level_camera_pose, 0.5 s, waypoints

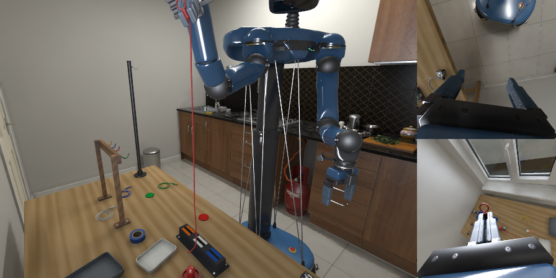R -41 -117 472, 3 60 -80, -92 34 22, 7. L 473 431 685, 0 100 0, 95 0 31, 94. Base. Camera 633, 0 28 96, 100 0 0
R490471368503560420408534522007 L618608421500600500595500531094 B500500500

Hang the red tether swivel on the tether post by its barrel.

R490471368503560420408534522000 B449517429
